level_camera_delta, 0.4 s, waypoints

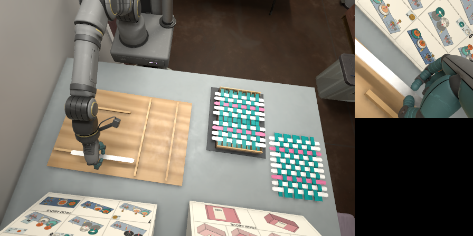R -233 616 66, 1 100 0, -13 0 -99, 5, tips 14 26 90, 15 50 91, 5 37 56. Base. Camera 690, 4 94 33, 100 -5 0

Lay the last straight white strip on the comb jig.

R645497581501500496495t500503499i500498499m500500501 B500500500
